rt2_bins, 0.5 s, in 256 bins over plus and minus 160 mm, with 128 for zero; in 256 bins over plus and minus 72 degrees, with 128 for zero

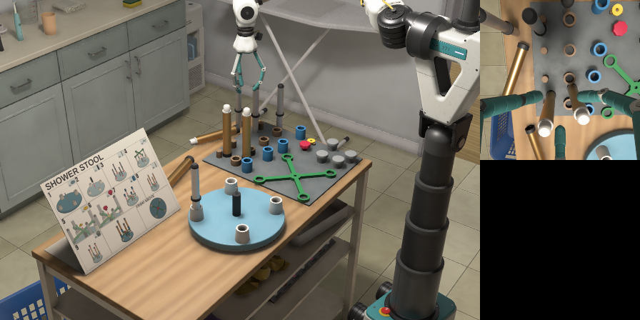R 180 -712 273, 1 1 -100, 35 94 2, 53, tips 0 -33 200, 28 17 199, -28 17 199. Base. Camera 1700 924 1383, -57 -62 -54, -74 67 0

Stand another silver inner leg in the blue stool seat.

0 54 87 118 128 128 128 177 128 128 128 128 128 128 128 128 128 128 128 128
